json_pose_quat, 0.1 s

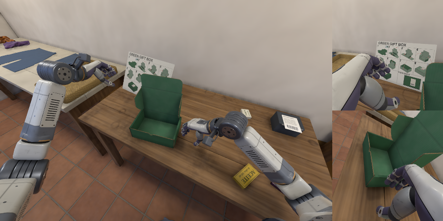R 443 -160 134, 1 14 -99, 83 55 9, 52, tips 15 14 125, 21 80 126, 4 81 125, -12 81 121, -27 83 109. L 694 174 323, 26 -55 -80, -96 -4 -29, 58, tips 15 -10 124, 21 -83 126, 4 -83 125, -13 -83 122, -28 -86 109. Base. Head -7 45. Camera 131 -10 640, 70 -9 -70, -12 -99 0
{"right": {"position": [0.443, -0.160, 0.134], "rotation": [0.027, -0.469, -0.880, -0.065], "gripper": 0.052, "thumb": [0.015, 0.014, 0.125], "index": [0.021, 0.080, 0.126], "middle": [0.004, 0.081, 0.125], "ring": [-0.012, 0.081, 0.121], "little": [-0.027, 0.083, 0.109]}, "left": {"position": [0.694, 0.174, 0.323], "rotation": [0.098, 0.654, -0.685, 0.304], "gripper": 0.058, "thumb": [0.015, -0.010, 0.124], "index": [0.021, -0.083, 0.126], "middle": [0.004, -0.083, 0.125], "ring": [-0.013, -0.083, 0.122], "little": [-0.028, -0.086, 0.109]}, "base": [0.000, 0.000, 0.000], "head": [-0.125, 0.781]}

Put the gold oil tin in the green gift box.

{"right": {"position": [0.417, -0.211, 0.123], "rotation": [0.016, -0.465, -0.883, -0.060], "gripper": 0.059, "thumb": [0.015, 0.010, 0.125], "index": [0.021, 0.084, 0.126], "middle": [0.004, 0.085, 0.125], "ring": [-0.012, 0.085, 0.121], "little": [-0.027, 0.086, 0.109]}, "left": {"position": [0.694, 0.174, 0.322], "rotation": [0.098, 0.655, -0.685, 0.304]}}
